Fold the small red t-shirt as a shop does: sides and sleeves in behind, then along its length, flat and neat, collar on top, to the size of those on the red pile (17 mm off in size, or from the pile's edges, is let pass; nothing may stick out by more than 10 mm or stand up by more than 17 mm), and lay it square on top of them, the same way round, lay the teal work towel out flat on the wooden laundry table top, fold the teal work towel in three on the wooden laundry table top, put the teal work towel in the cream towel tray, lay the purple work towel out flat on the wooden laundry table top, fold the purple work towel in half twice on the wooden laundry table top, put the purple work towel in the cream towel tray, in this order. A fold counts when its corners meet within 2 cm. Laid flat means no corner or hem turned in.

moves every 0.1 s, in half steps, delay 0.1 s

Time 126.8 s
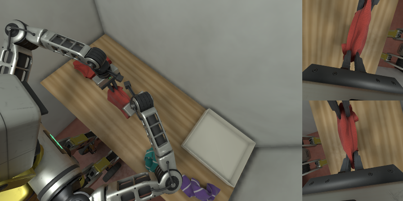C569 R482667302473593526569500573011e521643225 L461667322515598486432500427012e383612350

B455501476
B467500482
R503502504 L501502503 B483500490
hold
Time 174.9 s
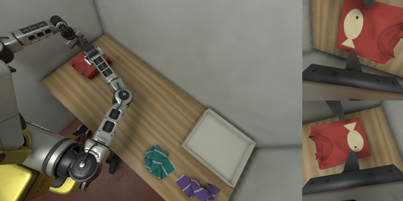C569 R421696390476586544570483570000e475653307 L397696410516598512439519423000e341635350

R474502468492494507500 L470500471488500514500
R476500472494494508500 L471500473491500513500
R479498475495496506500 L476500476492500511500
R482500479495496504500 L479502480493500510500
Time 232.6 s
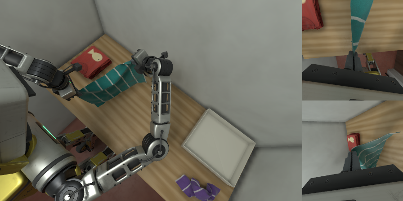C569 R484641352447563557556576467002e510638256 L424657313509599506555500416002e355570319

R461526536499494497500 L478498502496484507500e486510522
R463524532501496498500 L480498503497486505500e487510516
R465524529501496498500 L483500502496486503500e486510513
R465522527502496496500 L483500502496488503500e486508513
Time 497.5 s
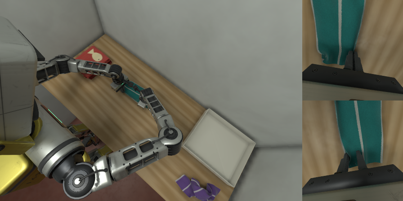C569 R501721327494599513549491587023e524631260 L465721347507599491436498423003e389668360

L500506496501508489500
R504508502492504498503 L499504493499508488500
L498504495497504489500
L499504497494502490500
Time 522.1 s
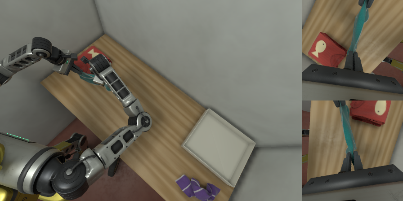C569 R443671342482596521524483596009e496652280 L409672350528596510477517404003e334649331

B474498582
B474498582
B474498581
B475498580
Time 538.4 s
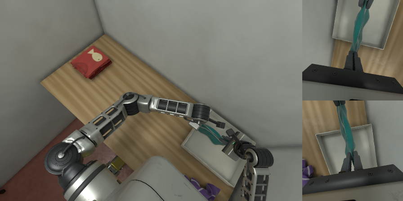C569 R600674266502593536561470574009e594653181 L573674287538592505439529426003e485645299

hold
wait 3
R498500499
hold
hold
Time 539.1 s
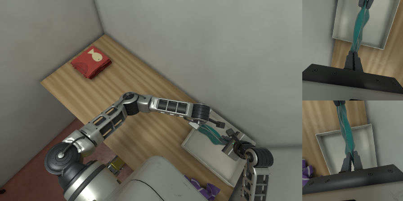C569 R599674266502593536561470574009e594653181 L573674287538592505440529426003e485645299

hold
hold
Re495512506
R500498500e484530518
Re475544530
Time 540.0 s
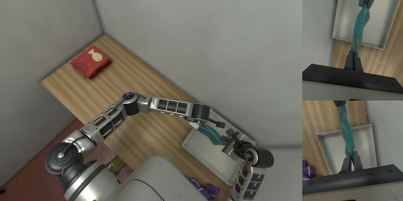C569 R599673266502593536561470574009e587664188 L573673287538592505440529426003e485645299

Re464530538
hold
hold
hold
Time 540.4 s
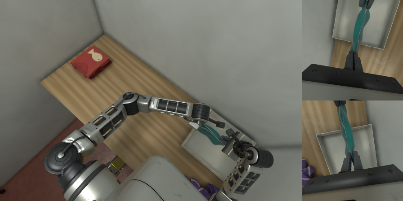C569 R599674266502593535561470574009e580670195 L573674287538592505440529426003e485645299

R513502498 L513502498
R523504494501500498500 L523504494503502499500
R534506491502500496500e520486474 L532504490504502497500
R540506489502500496500e528480465 L538506488502500496500
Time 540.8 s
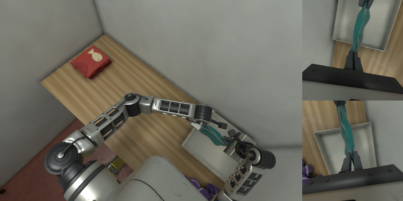C569 R603674265503593536560470574006e581669194 L576674286539592506439530427003e487645298

R542506488502502496505e526478464 L541506490502500496500
R541508490502502496500e522480466 L541506490505500496500
R537506490504500497500e517482473 L534504491
R527504492e511488479 L526504493502502496500
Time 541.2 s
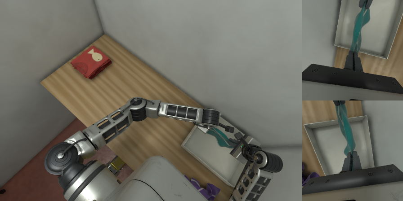C569 R612676263506593537560467573005e587665186 L585676284541591508440533427003e493643293

R514502494501500498500 L514502499
R505500498
hold
L498500499
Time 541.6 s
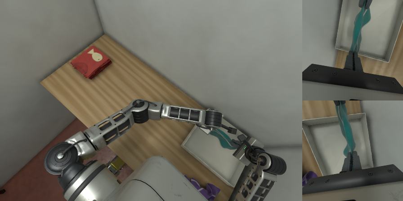C569 R614676262507592538560466573005e588663184 L588676283542590508440534428003e495643290

hold
hold
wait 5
R511504497501500498500 L510502498
R521506491 L520506492501500498500
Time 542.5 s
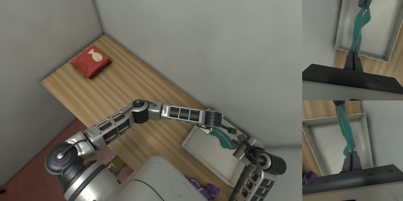C569 R614676262507592538560466573005e588663184 L588676283542590508440534428003e495643290

R530510486502502496500 L527510487502500496500
R532514487 L529512488503500495500
R527518487502502496500 L526518489
R522522489500500496500 L523524490502500496500
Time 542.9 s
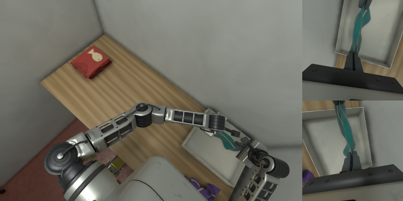C569 R620678259509592539560464572005e589663181 L594678281544589509440536428003e499642286

R516528490 L515528492
R510532494 L507530495
R505534496 L505532496
R505534496 L504534497
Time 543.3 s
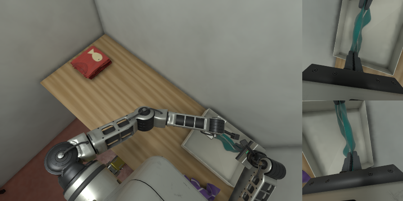C569 R623685258510592539559463572005e588664178 L597685279545589509441538429003e501644283

R504530497 L501532498
R501526498 L500526500
L500514500
R500504500
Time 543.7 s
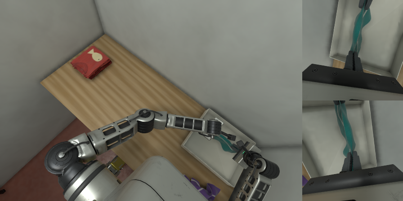C569 R624691257510592539559463572005e587666176 L597691279545589509441538429003e501646281

hold
R500500500
hold
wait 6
R501508498 L500506500
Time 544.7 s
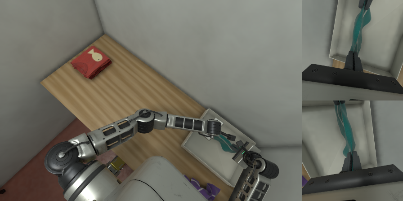C569 R624691257510592539559463572005e587667176 L597691279545589509441538429003e501646281

R501514498 L500514500499500502500
R500518496499500502500e493510501 L499518497
R498518495 L498518495499500502500
R496514491496500503500 L494514490498500504500
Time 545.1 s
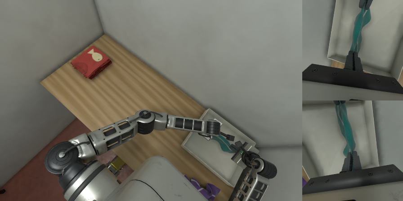C569 R624694257509592539559464572005e586668176 L597694278545589509441537428003e501647280

R492510485494502503500 L490510485497500505500
R488508480494502503500 L485508481495500506500
R483508477495500504500 L483508477495500506500
R483508477495500504500 L483508477496498507500
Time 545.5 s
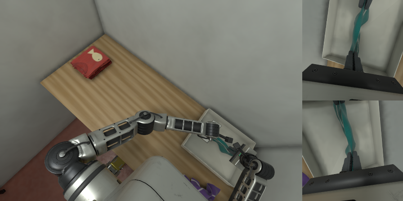C569 R622696254508593536560467573005e585669174 L595696275542591506439533428003e501648279

R484508478495500504500 L483508480496498507500
R487508482495498504500 L487508482497500505500
R488508485497498505500 L488508485498500504500
R491506486497500505500 L489506487498500504500
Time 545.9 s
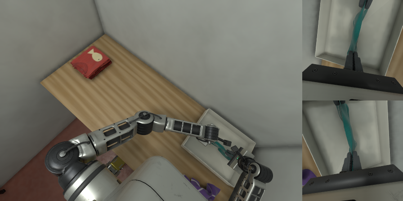C569 R618698249504594533561472574005e585669170 L592698270537593504439528426003e500650280

R492504489 L491504491498500504500
R497504494499500502500 L496504495
R499502497 L499502497499500502500
L500500500
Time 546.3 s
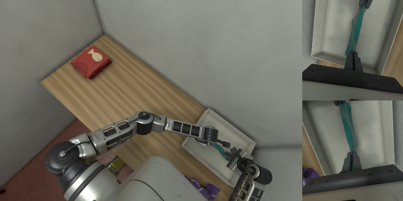C569 R617699247502595532562474574005e584669169 L590699269536593503438526426003e500651280

hold
hold
hold
Re492512511
Re478528525
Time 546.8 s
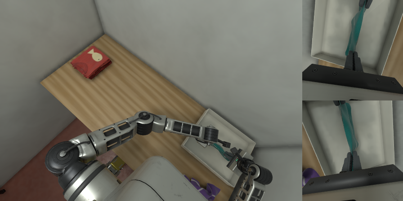C569 R617699247502595532562474574005e584669169 L590699269535593503438526426003e500651279

Re470536536 Le499508497
Re468536540
R500500500498500499500e468532544
Re467528546
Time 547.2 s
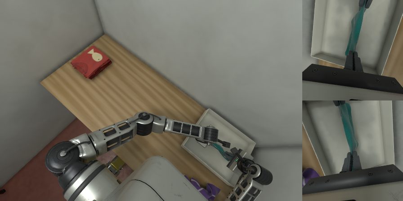C569 R617699247501595532562474574005e579676175 L590699269535593503438526426003e500651279

Re474522536
hold
hold
hold
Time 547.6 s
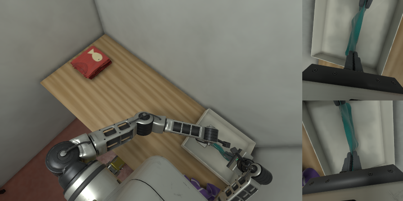C569 R617699247502595531561474575005e573681182 L590699269535593503438526426003e500652279

hold
R497504496499500502500 L496504495
R494508490498500504500e502498488 L493508492496500503500
R491510486498500504500e504498480 L490510488
R490512485495500504500e504498480 L489512487495498504500
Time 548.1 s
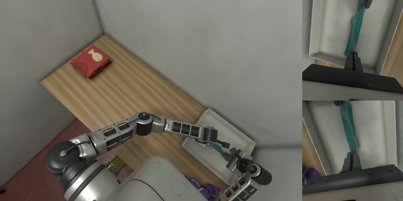C569 R616700246500595531562476575005e574681181 L589700268535594502438524425003e499652279

R489514487495500504500e503498481 L487516486497498505500
R490518485495500506500e504498480 L488518485495500506500
R489520483495500506500e502500479 L488520485495500506500
R489522483495500506500e502498479 L488522485496500507500
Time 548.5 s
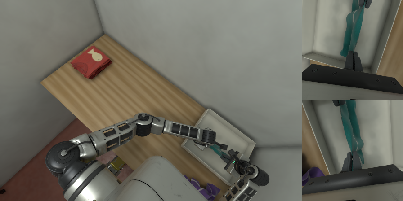C569 R613704243496596527563481576005e574680177 L587704264531595499438519424003e499654278

R490524485495500506500e505494478 L488524485496500507500
R490528485495500506500e509492475 L490526485495500506500
R491528486495500506500e509490473 L490528488495500506500
R492526489495500504500e509490478 L492528489495500506500
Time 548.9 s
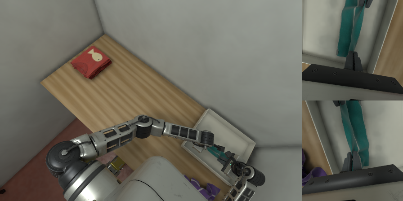C569 R611709239492597523563487576005e575679172 L584709261526596495437514424003e499656276

R492524489495500504500e505494487 L491526491495500506500
R493524492495500504500 L492524494495500504500
R495524493494500503500 L494522495495500504500
R497522494494500503500 L494522495
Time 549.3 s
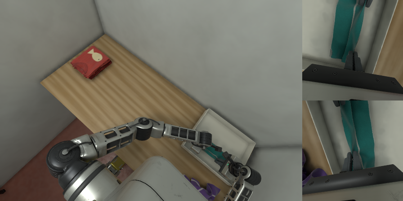C569 R609714238489597520564492577005e576678168 L583715259523597492436508423003e499658274

R496516495 L496518495496500503500
R497512496499500502500 L496514498
R499508497
L500502500
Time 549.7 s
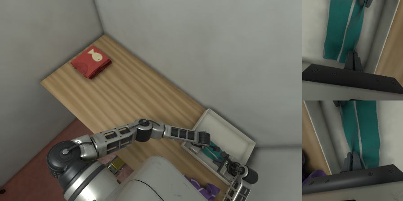C569 R609718237487598518564494577005e576679168 L582718258521597490436506423003e499659273

hold
hold
R499500497500500500510 L498500499499498502511
R496500495500500500517 L496500495499498502519
R494500495 L495500493500500500500
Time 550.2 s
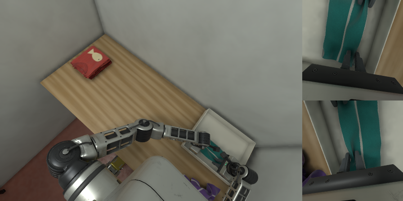C569 R609718236487598518564494577023e576679168 L582718258521597490437505423022e499659273

R494500495500500500504 L495500493500502500504
R496500495 L496500495500500500500
R497498496 L496498495
R499492497 L497494496
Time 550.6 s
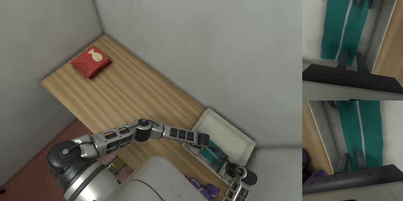C569 R607718235487598518564494577026e575679167 L581718257521597490437505423026e498660273

R501488498 L501488498
R502480501 L502480501
R503470504e522480498 L503470504
R505462507e531468493 L505462507
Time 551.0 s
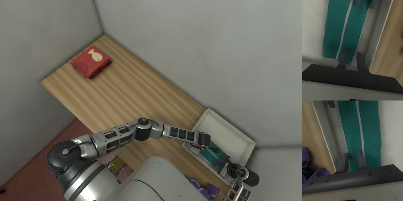C569 R608715235487598518564494577026e576678166 L581715257521597490437505423026e498659274

R507458508e530466498 L507456508
R508454511e529466504 L509454509
R510454512e530466507 L511454513
R511460513e528466508 L511460513
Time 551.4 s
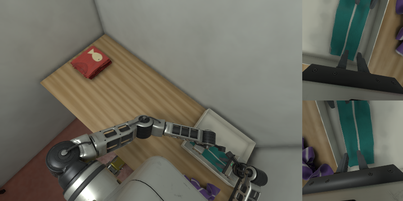C569 R609705237487598518564494577026e582671166 L582705259521597490437505423026e499655276

R511468510e524468506 L509466509
R506480505 L503480506
R502492501500500500500 L501494503
hold
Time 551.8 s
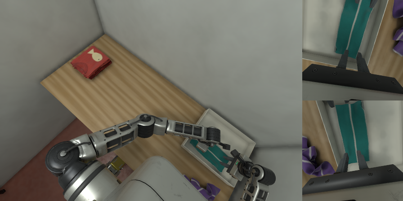C569 R611699239487598518564495577026e587665167 L584699261521597490437505423026e501651277

hold
R497498505 L493494510498500499500
R495496509 L484486518496500498503
R494492511498500499500 L475482525495500497500
R494490511e506490505 L471480525495498497503
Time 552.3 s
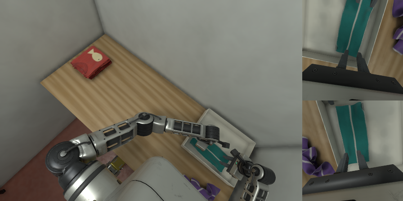C569 R610699239487598518564495577026e587665168 L583698262521597489437505423026e499652279

R492490511 L466478530495498497500
R491490513 L464476533493498496500
R489490517498500499500 L460474538493498496500
R489490517499500497500e506490510 L457474538493498496504
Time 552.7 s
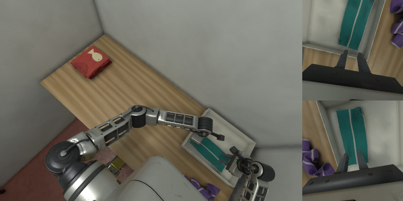C569 R609697242487598517564495577026e588664170 L575693269524596485438503422031e492654289

R486492518e508488506 L454476541491498495500e451516537
R487492516501500498503e507490508 L451476542489500494500e447518536
R486492518 L445478544490500493500
R484492518501500498500 L445478545490498488500
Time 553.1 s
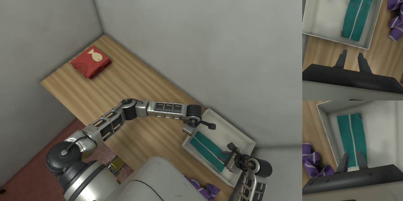C569 R606695245489598516564494577026e589662172 L567688277528594480439501421035e481657297

R483494520502500496500 L443478544490498485500
R483494520502500496500 L441478544489498487504
R484492518504500497500 L441480544490498488500
R484492518 L441482544490498488500
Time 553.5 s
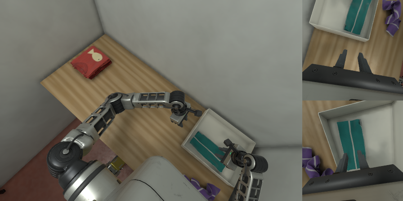C569 R603693250491598517564492577029e589662175 L554683286537589473440501420035e465660305

R484494518501500498500 L440482541489498487500
R482496518502500496500 L441484539489498487500e429514506
R482498518 L444486538490498488500
R484498517503500499500 L446488535492500489500
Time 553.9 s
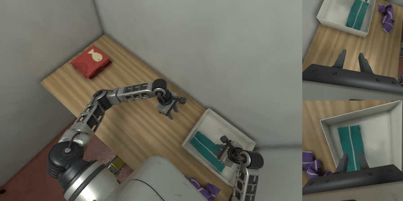C569 R599692254492598519563490577029e589663177 L541679296546583468442500419039e448663308

R484496517501500498500 L449490532492500489500
R485496515502500496500 L453492529492498489500
R486498513 L457494527493498492500
R487500511 L460494524495500493500
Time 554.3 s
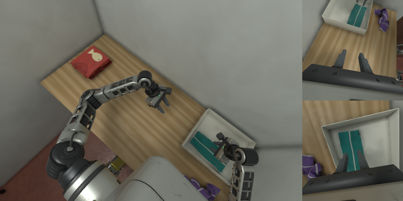C569 R595691258495598520563488576029e588664180 L528676304554575463443501418039e435664308

R490500511501500498500 L465496520495500493500
R492500507 L471498516496498495500
R495500504 L483500511497500496500
hold
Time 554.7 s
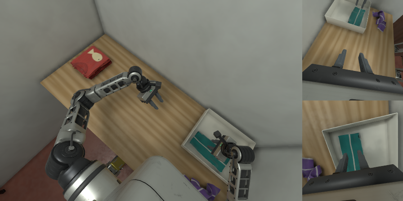C569 R593691260496598521563486576029e588664182 L520675308558571460443501418039e426664307

hold
hold
B499500500
B493500500
B482500500
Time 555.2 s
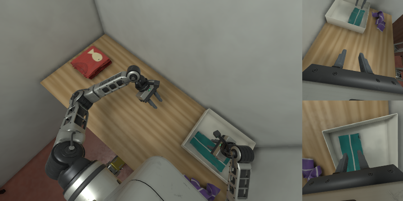C569 R593691260496598521563486576029e588664182 L520675309559570460443501418039e425664306

B469500500
L497496496 B458500500
B448500500
B442500500
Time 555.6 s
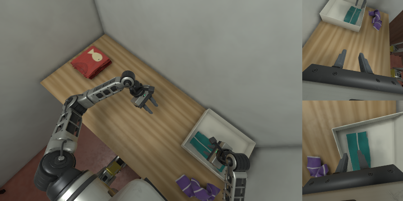C569 R585691251495598521563487576029e580664173 L512675300559570460443500418039e418664297

B438500500
B437500500
B438500500
B442500500
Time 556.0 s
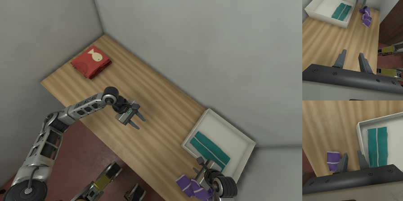C569 R570691233495598521563486576029e563664152 L497675282559570460443501418039e401664277

B448500500
B458500500
B469500500
B481500500
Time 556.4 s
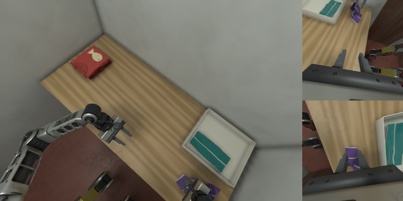C569 R555691214496598521563486576029e549664134 L482675263559570460443501418039e386664259

hold
hold
hold
hold
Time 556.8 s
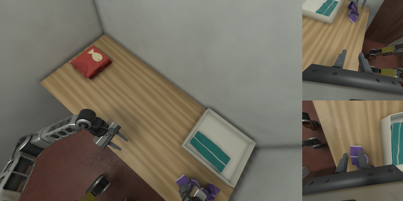C569 R550691209496598521563486576029e546664131 L477675257559570460443501418039e383664255

hold
hold
hold
R500502496504498497500
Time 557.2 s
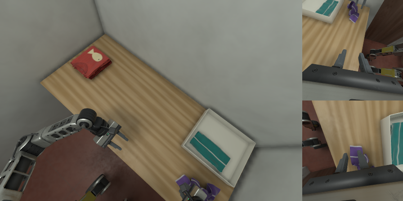C569 R551691209496598521563486576029e546664131 L478675258559570460443501418039e383664255

R499504493508496497500
R500506491511496497500
R501508489512494495500
R499510488513492493500
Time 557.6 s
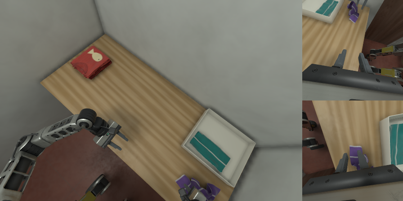C569 R550692208497597526561481577029e545665127 L478675258559570460443501418039e383664255

R499512486515492492500
R499514486518492491500
R499516486518492491500
R500518487520492492500
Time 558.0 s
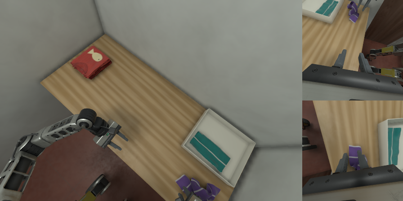C569 R550694205501593537555469577029e544666116 L478675258559570460443501418039e383664255

R502518488520492492500
R502520488520490492500
R502522488521490491500
R501522489521490491500
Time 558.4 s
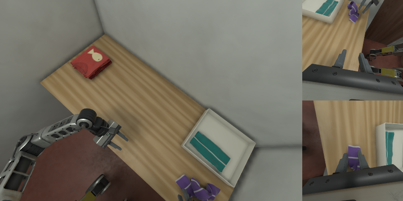C569 R551698202503587550548455575029e542667104 L478675258559570460443501418039e383664255

R501522489519490490500
R503524490517494484500
R504526493516498482500
R503526495514498482500
